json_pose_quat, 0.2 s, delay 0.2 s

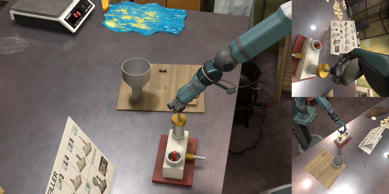R 587 -152 227, 13 -45 -88, 95 30 -1, 35, tips 15 20 124, 24 70 125, 6 70 125. Base. Camera 1096 990 1334, -24 -72 -65, -94 33 -1
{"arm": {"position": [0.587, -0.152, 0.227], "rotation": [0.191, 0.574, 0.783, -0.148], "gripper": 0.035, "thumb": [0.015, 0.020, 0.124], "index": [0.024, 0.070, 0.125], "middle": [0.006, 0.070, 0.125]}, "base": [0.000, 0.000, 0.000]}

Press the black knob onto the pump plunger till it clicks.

{"arm": {"position": [0.586, -0.152, 0.220], "gripper": 0.020, "thumb": [0.020, 0.059, 0.110], "index": [0.021, 0.050, 0.119], "middle": [0.005, 0.052, 0.118]}, "base": [0.000, 0.000, -0.001]}
